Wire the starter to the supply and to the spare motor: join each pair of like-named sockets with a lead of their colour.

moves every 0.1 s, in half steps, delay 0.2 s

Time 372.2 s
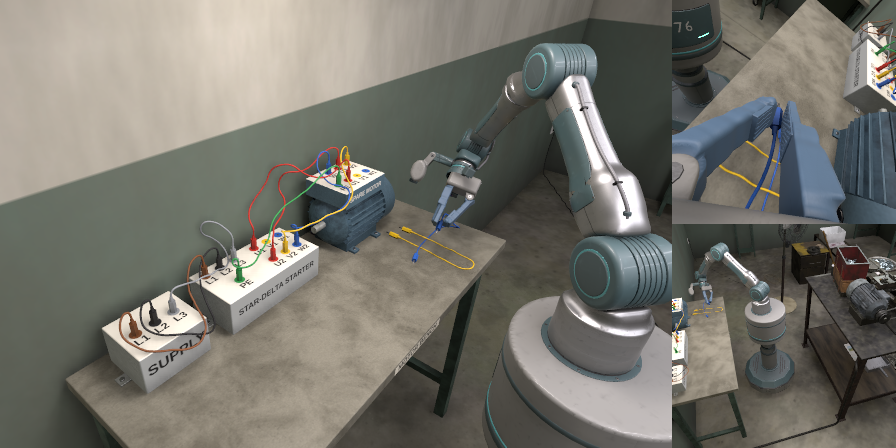C531 R578645506457564436411481541011e618541477

R515388549555476494500
R511384547555476494500
R511380544555476494500
R509376536553478493500
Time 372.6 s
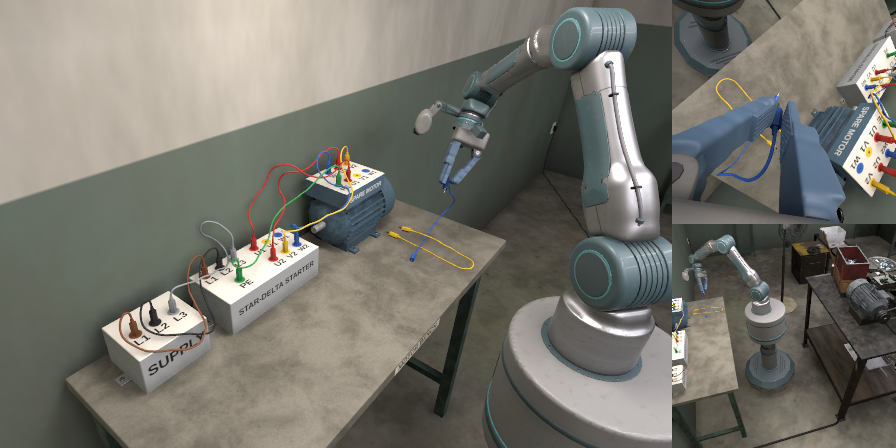C531 R582621517469586461405472515011e619524459

R508372530552478492500
R507372525552478492500
R505370521549480493500
R501368516546482493500
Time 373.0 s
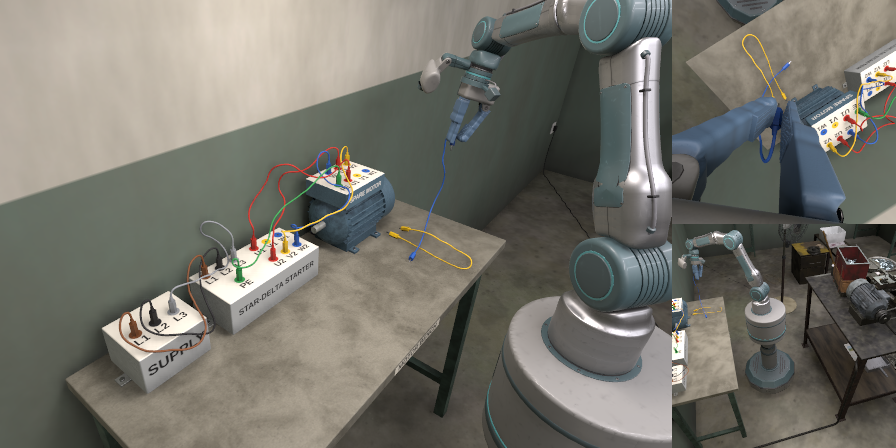C531 R584595526477597493404477487011e621514440

R500372510543484494500
R501390506534488497500
R500412503524494500500
R500442503
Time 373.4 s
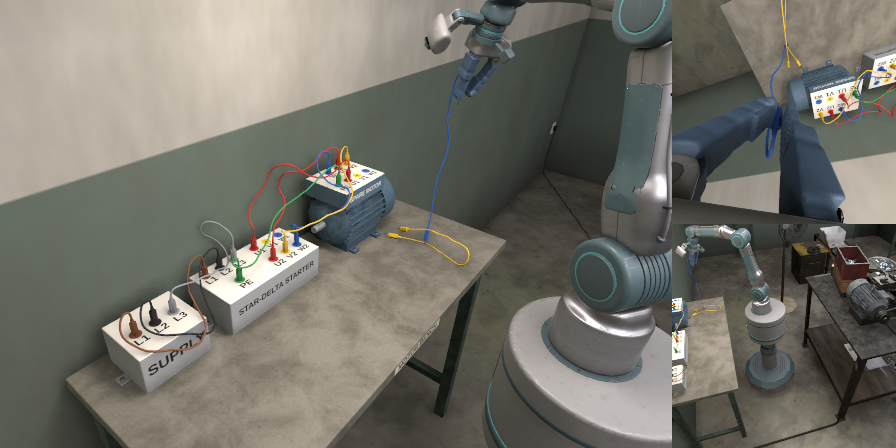C531 R585568530482595524406490468011e623508424

R500466500
R500486500500500500500
hold
hold
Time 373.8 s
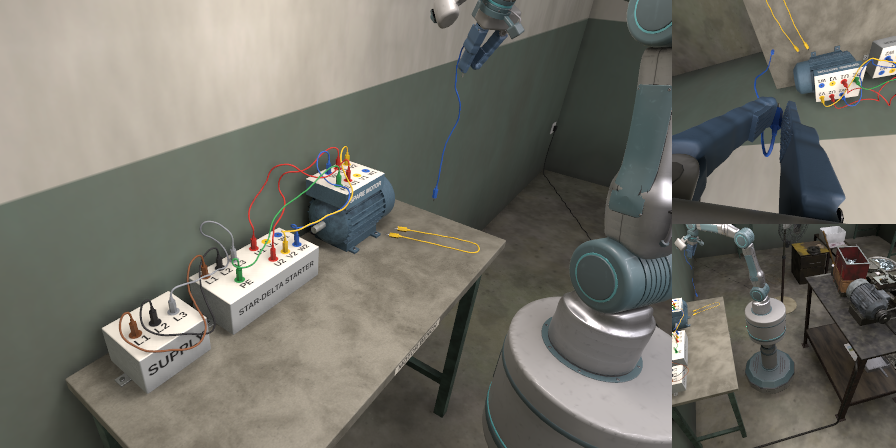C531 R585554531481592534407494465011e624508419

hold
hold
hold
hold
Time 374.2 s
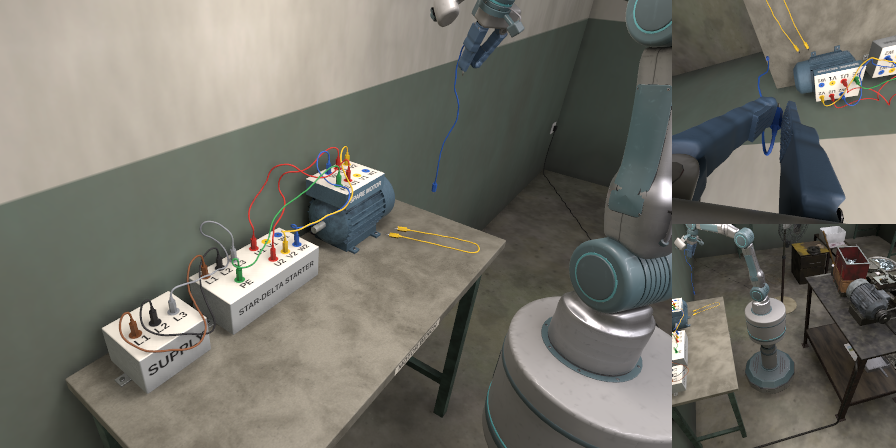C531 R585554531481592533407494464011e624508420

hold
hold
hold
hold
